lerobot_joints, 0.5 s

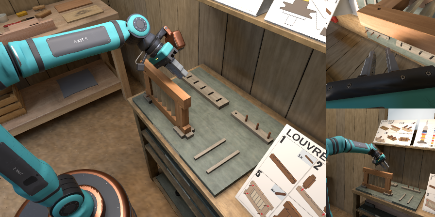R joints -5 -11 109 -41 61 1, 639 -77 263, 44 -54 -72, -14 75 -65, 24. Base. Camera 246 -649 771, 33 64 -70, 84 -54 -9
{"j1.pos": -5.2, "j2.pos": -11.0, "j3.pos": 108.6, "j4.pos": -41.4, "j5.pos": 61.1, "j6.pos": 1.2, "grip.pos": 21, "forward.pos": 0.0, "left.pos": 0.0, "turn_left.pos": 0.0}

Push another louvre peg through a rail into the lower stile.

{"j1.pos": 3.3, "j2.pos": 9.2, "j3.pos": 92.0, "j4.pos": -35.0, "j5.pos": 77.6, "j6.pos": -30.7, "grip.pos": 21, "forward.pos": 0.1, "left.pos": 0.0, "turn_left.pos": 0.0}
